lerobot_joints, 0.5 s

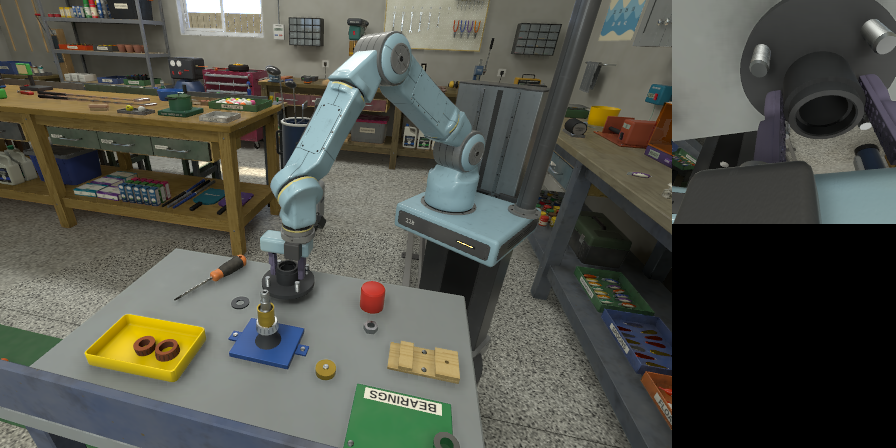R joints 8 50 7 91 -20 46 -42, 628 -31 54, 0 1 -100, 54 -84 -1, 51. Torso joints 577. Camera 1024 470 505, -63 -63 -46, -72 70 3
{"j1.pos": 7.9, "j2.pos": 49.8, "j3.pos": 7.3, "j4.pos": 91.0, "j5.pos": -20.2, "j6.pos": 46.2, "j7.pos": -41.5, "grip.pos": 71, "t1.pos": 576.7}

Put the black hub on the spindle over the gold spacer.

{"j1.pos": 3.4, "j2.pos": 46.1, "j3.pos": 7.1, "j4.pos": 76.6, "j5.pos": -24.6, "j6.pos": 67.2, "j7.pos": -46.0, "grip.pos": 58, "t1.pos": 577.1}
